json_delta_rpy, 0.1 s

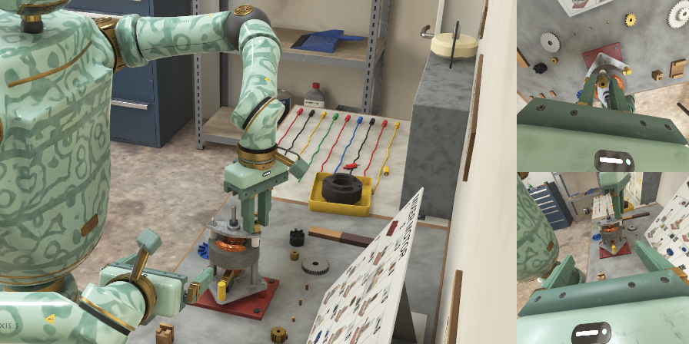R 432 -223 211, -4 95 -30, 100 4 0, 110. L 491 11 170, 1 0 -100, -47 -88 0, 25. Base. Camera 818 -995 823, -27 84 -46, 95 32 2

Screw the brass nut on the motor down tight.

{"left": {"position": {"x": 0.1, "y": 0.7, "z": 0.2}, "rotation": {"roll": -0.2, "pitch": 0.0, "yaw": 12.4}}}
